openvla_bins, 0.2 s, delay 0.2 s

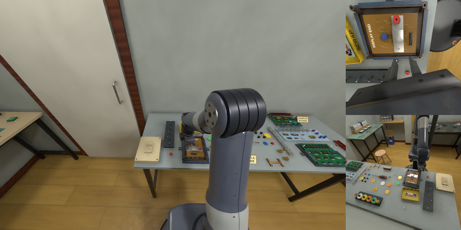R 85 191 728, 1 76 65, 23 63 -74, 32. Base. Camera 1504, 0 -77 -64

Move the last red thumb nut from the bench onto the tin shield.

107 132 128 126 69 78 78 128 128 128
